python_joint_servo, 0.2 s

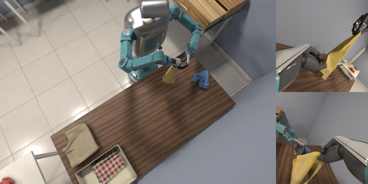R joints 109 37 -58 84 104 -81 9, 512 -112 506, -4 26 -96, 65 74 17, 0, tips 13 43 124, 21 49 125, 6 50 127. L joints 53 41 -51 115 76 -25 69, 481 -3 323, -19 -97 -18, -98 20 -4, 0, tips 15 -43 123, 21 -53 125, 4 -51 123. Torso joints 306. Base. Camera 783 -613 1487, -24 16 -96, 55 83 0
right.servo_j([1.911, 0.644, -1.020, 1.469, 1.819, -1.421, 0.154])
right.gripper.move(0.000)
right.move_thumb(0.013, 0.043, 0.124)
right.move_index(0.021, 0.049, 0.125)
right.move_middle(0.006, 0.050, 0.127)
left.servo_j([0.923, 0.718, -0.891, 2.001, 1.324, -0.444, 1.205])
left.gripper.move(0.000)
left.move_thumb(0.015, -0.043, 0.123)
left.move_index(0.021, -0.053, 0.125)
left.move_middle(0.004, -0.051, 0.123)
torso.move(0.306)
base.move(0.000, 0.000, 0.000)

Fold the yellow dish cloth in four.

right.servo_j([1.910, 0.710, -1.070, 1.612, 1.736, -1.355, 0.349])
right.move_thumb(0.019, 0.075, 0.108)
right.move_index(0.018, 0.027, 0.114)
right.move_middle(0.005, 0.037, 0.119)
left.servo_j([1.003, 0.781, -0.890, 2.030, 1.319, -0.561, 1.207])
left.move_thumb(0.019, -0.070, 0.110)
left.move_index(0.019, -0.034, 0.116)
left.move_middle(0.005, -0.044, 0.120)
torso.move(0.308)
